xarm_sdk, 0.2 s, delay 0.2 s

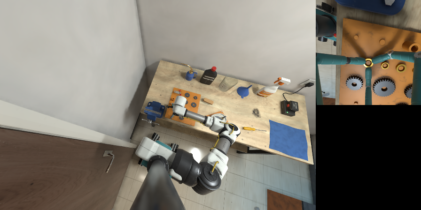R 398 37 -8, 0 0 -100, 99 -17 0, 17, tips 0 -13 166, 13 8 167, -14 8 167. Base. Camera 26 21 1095, 32 17 -93, 46 -89 0
arm.set_servo_cartesian([397.6, 36.7, -7.9, -179.9, 0.0, 80.3])
arm.set_gripper_position(83)
arm.move_thumb(0.0, -13.3, 166.1)
arm.move_index(13.4, 7.9, 167.0)
arm.move_middle(-13.6, 8.2, 166.8)
base.move(0.0, 0.0, 0.0)

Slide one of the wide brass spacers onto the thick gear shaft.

arm.set_servo_cartesian([397.7, 36.2, 3.3, -179.9, 0.1, 80.3])
arm.set_gripper_position(10)
arm.move_thumb(0.0, -10.2, 164.4)
arm.move_index(7.6, 4.9, 164.1)
arm.move_middle(-8.4, 4.4, 163.9)
